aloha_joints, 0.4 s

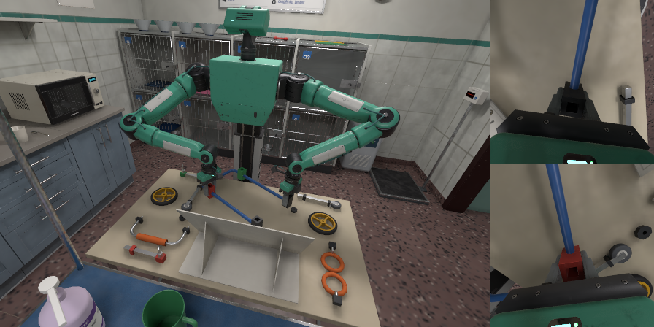R joints 60 31 -98 116 -124 81 30, 399 -77 64, 0 0 -100, 86 -51 0, 34. L joints 78 62 -123 127 -125 61 -45, 362 295 65, 0 0 -100, -86 51 0, 34. Torso joints 759. Base. Camera 1204 249 761, -84 -17 -52, -23 97 5
[1.354, 1.090, -2.140, 2.216, -2.176, 1.059, -0.786, 0.31, 1.042, 0.548, -1.707, 2.028, -2.172, 1.421, 0.522, 0.31, 0.759, 0.000, 0.000, 0.000]

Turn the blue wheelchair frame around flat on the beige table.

[1.412, 1.013, -2.138, 2.104, -2.063, 1.041, -1.126, 0.00, 0.948, 0.553, -1.687, 2.137, -2.254, 1.502, 0.872, 0.22, 0.759, 0.000, 0.000, 0.000]
